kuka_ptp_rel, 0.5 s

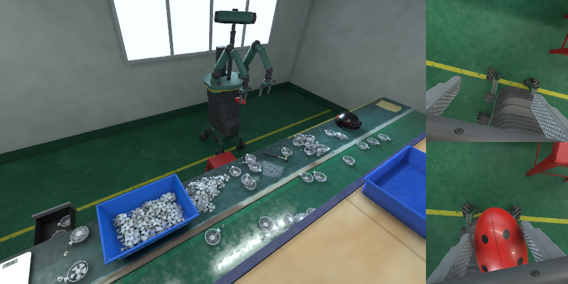R joints -20 19 7 126 -4 35 14, 368 -42 447, 1 1 -100, 28 -96 0, 74. L joints 0 17 0 115 0 48 1, 440 193 505, 0 0 -100, 0 -100 0, 110. Torso joints 628. Base. Camera 1774 -1359 1432, -63 43 -64, 53 85 4

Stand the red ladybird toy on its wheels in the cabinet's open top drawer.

R: PTP_REL {A1 0.05, A2 -0.02, A3 0.00, A4 0.03, A5 0.03, A6 -0.02, A7 -0.07}
R: GRIP(68.8)
L: PTP_REL {A1 -0.05, A2 -0.01, A3 0.01, A4 -0.01, A5 -0.03, A6 0.01, A7 0.07}
SET_base({forward -27.0, left -7.0, turn_left -0.38})
